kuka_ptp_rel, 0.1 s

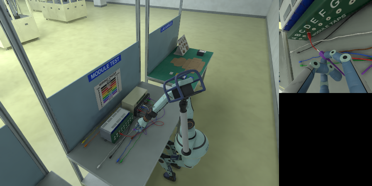R joints -34 -2 134 -90 3 -96, 374 266 98, 50 37 -78, -63 -46 -62, 18, tips 0 28 101, 10 -1 143, -12 1 145. Torso joints 130. Base. Camera -198 1156 1350, 40 -68 -61, -87 -50 -1

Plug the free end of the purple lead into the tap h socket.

PTP_REL {A1 0.24, A2 -0.14, A3 -0.06, A4 1.41, A5 2.22, A6 1.67}
GRIP(13.8)
